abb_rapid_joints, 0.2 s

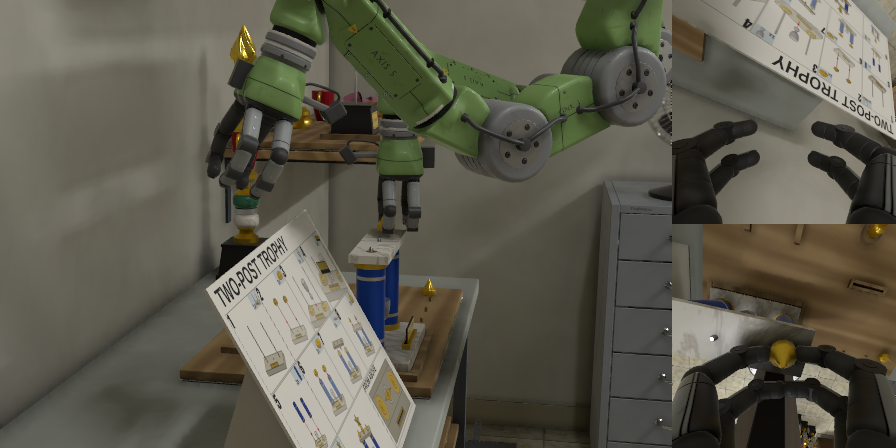R joints -38 -28 81 56 127 139 -119, 380 38 947, 0 0 -100, 25 -97 0, 20, tips 19 -18 130, 18 18 129, -18 6 124, -18 -6 124. L joints 34 1 55 79 124 145 30, 507 471 1084, 35 19 -92, -49 87 -1, 54, tips 18 35 134, 18 -35 134, -18 -34 134, -18 35 134. Torso joints 771. Base. Camera 157 1586 1270, 20 -96 -19, -98 -20 0
T_ROB_R: MoveAbsJ [-38.2,-27.8,80.7,55.6,126.8,138.9,-119.4], vmax, fine, tool0;
T_ROB_R: g_MoveTo 19.8;
T_ROB_R: Set_thumb [19.2,-18.2,129.8];
T_ROB_R: Set_index [18.4,17.6,129.3];
T_ROB_R: Set_middle [-18.4,6.0,123.8];
T_ROB_R: Set_ring [-18.4,-6.1,123.5];
T_ROB_L: MoveAbsJ [33.5,0.9,55.0,79.1,124.5,144.7,29.8], vmax, fine, tool0;
T_ROB_L: g_MoveTo 54.0;
T_ROB_L: Set_thumb [18.4,35.0,134.0];
T_ROB_L: Set_index [18.4,-35.0,134.1];
T_ROB_L: Set_middle [-18.4,-34.0,133.8];
T_ROB_L: Set_ring [-18.4,34.6,134.4];
Set_torso [771.3];
Set_base [0.0,0.0,0.0];

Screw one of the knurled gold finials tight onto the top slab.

T_ROB_R: MoveAbsJ [-39.0,-23.4,74.7,59.1,123.6,143.2,-92.6], vmax, fine, tool0;
T_ROB_R: g_MoveTo 5.3;
T_ROB_R: Set_thumb [18.9,-0.1,120.7];
T_ROB_R: Set_index [18.4,-7.4,115.2];
T_ROB_R: Set_middle [-18.4,-5.7,117.5];
T_ROB_R: Set_ring [-18.4,5.7,117.5];
T_ROB_L: MoveAbsJ [33.4,1.0,54.8,79.0,124.5,144.6,29.9], vmax, fine, tool0;
T_ROB_L: g_MoveTo 54.2;
T_ROB_L: Set_thumb [18.4,35.0,133.9];
T_ROB_L: Set_index [18.4,-35.4,134.4];
T_ROB_L: Set_middle [-18.4,-34.1,133.5];
T_ROB_L: Set_ring [-18.4,34.2,134.2];
